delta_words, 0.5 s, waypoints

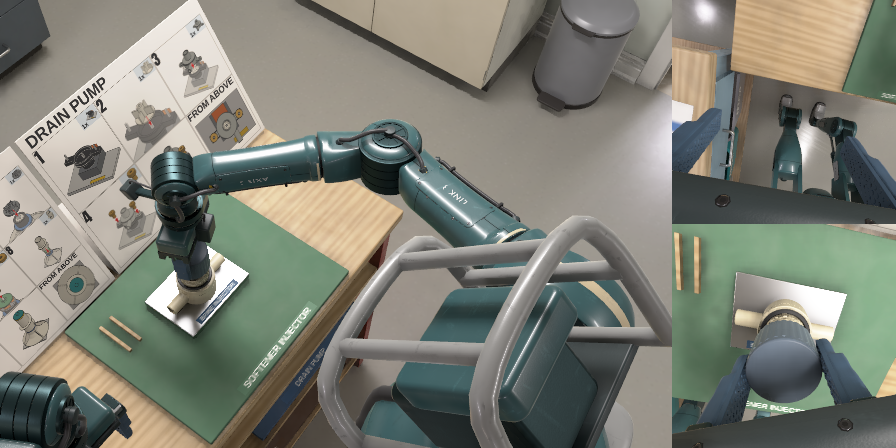R -180 1071 611, 0 100 -1, 19 1 98, 58. L -239 886 223, 1 100 0, 59 0 81, 110. Base. Camera 1208, 4 84 53, 100 -5 0

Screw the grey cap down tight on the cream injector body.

R down 23 away 1 tipaway 1 close 6 L right 0 tipleft 1 B500500500
